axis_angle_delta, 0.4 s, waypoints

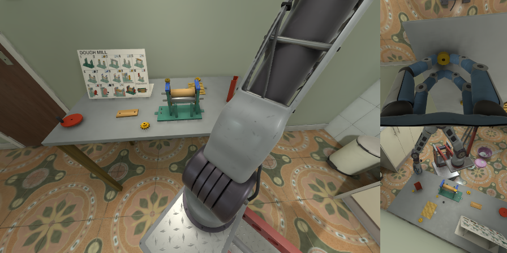R 300 -519 27, 11 -13 -99, 76 65 0, 19, tips 18 -17 146, 18 18 145, -18 6 145, -18 -3 146. Base. Head -51 47. Camera 291 128 480, 43 -53 -73, -78 -62 0

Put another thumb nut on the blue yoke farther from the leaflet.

position: 5.7 2.6 5.5; rotation: 0.02 0.06 1.00 11.3; gripper: 0.4; thumb: 0.0 2.7 -1.4; index: 0.0 -3.9 -2.3; middle: 0.0 -3.7 -2.7; ring: 0.0 3.9 -3.0
base: 0.0 0.0 0.0
head: 0.2 0.0
